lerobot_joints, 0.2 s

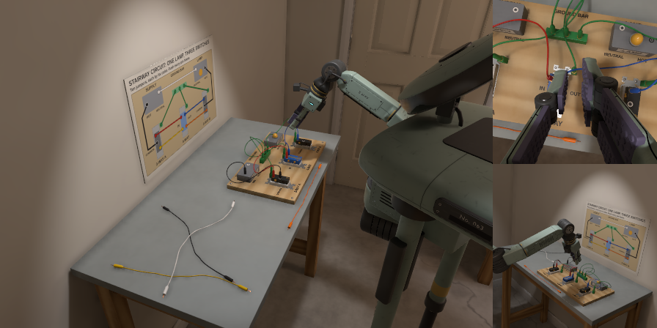R joints 73 95 -64 90 -74 87 -18, 774 -171 176, 40 32 -86, 64 -77 1, 14. Torso joints 618. Base. Camera -180 715 823, 69 -48 -54, -58 -81 -2
{"j1.pos": 72.6, "j2.pos": 95.5, "j3.pos": -63.8, "j4.pos": 90.5, "j5.pos": -74.4, "j6.pos": 86.7, "j7.pos": -17.6, "grip.pos": 12, "t1.pos": 618.3, "forward.pos": 0.0, "left.pos": 0.0, "turn_left.pos": 0.0}

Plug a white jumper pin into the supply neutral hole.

{"j1.pos": 67.2, "j2.pos": 97.1, "j3.pos": -64.1, "j4.pos": 90.3, "j5.pos": -70.6, "j6.pos": 91.9, "j7.pos": -24.4, "grip.pos": 12, "t1.pos": 618.3, "forward.pos": 0.0, "left.pos": 0.0, "turn_left.pos": 0.0}
